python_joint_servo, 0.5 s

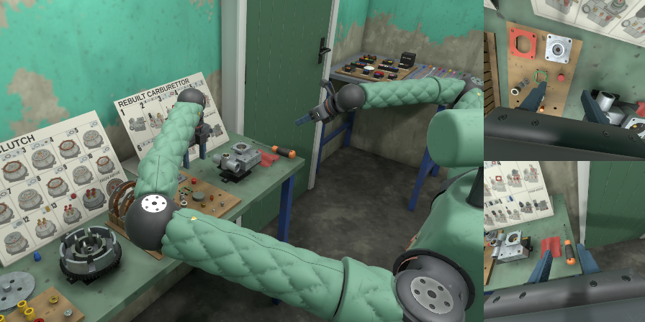R joints 133 74 -116 136 61 -69 -111, 666 -342 1016, 79 -1 -62, -1 -100 0, 48. L joints 101 25 -89 84 -81 96 -121, 859 28 941, 0 0 -100, 0 -100 0, 67. Torso joints 451. Base. Camera 49 835 1626, 52 -68 -52, -79 -61 2
right.servo_j([2.316, 1.290, -2.016, 2.379, 1.069, -1.209, -1.938])
right.gripper.move(0.048)
left.servo_j([1.755, 0.440, -1.550, 1.468, -1.418, 1.679, -2.106])
left.gripper.move(0.067)
torso.move(0.451)
base.move(0.000, 0.000, 0.000)

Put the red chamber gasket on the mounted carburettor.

right.servo_j([2.315, 1.291, -2.017, 2.380, 1.067, -1.208, -1.938])
left.servo_j([1.723, 0.524, -1.581, 1.391, -1.457, 1.652, -2.273])
